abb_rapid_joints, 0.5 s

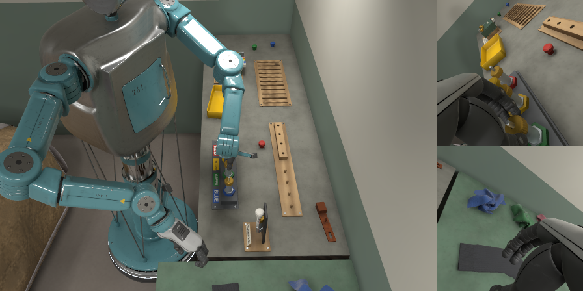R joints 87 67 -106 103 51 -43 55, 509 -360 202, 0 0 -100, 100 0 0, 42, tips 15 18 124, 24 75 126, 7 76 125. L joints 72 -3 -105 59 -95 104 10, 393 68 97, 0 0 -100, 55 -83 0, 23, tips 15 -27 124, 24 -64 125, 6 -66 125. Torso joints 419. Base. Camera 843 -773 1139, -36 61 -71, 87 50 -1
T_ROB_R: MoveAbsJ [87.4,67.3,-106.1,102.6,51.1,-43.4,55.5], vmax, fine, tool0;
T_ROB_R: g_MoveTo 42.1;
T_ROB_R: Set_thumb [14.7,18.4,124.1];
T_ROB_R: Set_index [24.1,75.2,125.5];
T_ROB_R: Set_middle [6.6,75.7,124.9];
T_ROB_L: MoveAbsJ [71.8,-2.8,-105.4,59.4,-95.2,103.9,10.5], vmax, fine, tool0;
T_ROB_L: g_MoveTo 22.8;
T_ROB_L: Set_thumb [14.6,-27.2,124.1];
T_ROB_L: Set_index [24.2,-64.2,125.4];
T_ROB_L: Set_middle [6.0,-65.7,125.0];
Set_torso [419.5];
Set_base [0.0,0.0,0.0];

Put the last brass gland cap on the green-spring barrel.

T_ROB_R: MoveAbsJ [87.3,67.2,-106.1,102.6,51.0,-43.4,55.6], vmax, fine, tool0;
T_ROB_R: g_MoveTo 42.2;
T_ROB_R: Set_thumb [14.8,18.4,124.1];
T_ROB_R: Set_middle [6.6,75.6,125.0];
T_ROB_L: MoveAbsJ [68.1,-1.3,-95.9,52.2,-91.6,104.6,24.9], vmax, fine, tool0;
T_ROB_L: g_MoveTo 31.4;
T_ROB_L: Set_thumb [15.3,-23.3,124.2];
T_ROB_L: Set_index [24.4,-69.1,125.6];
T_ROB_L: Set_middle [6.0,-70.2,125.2];
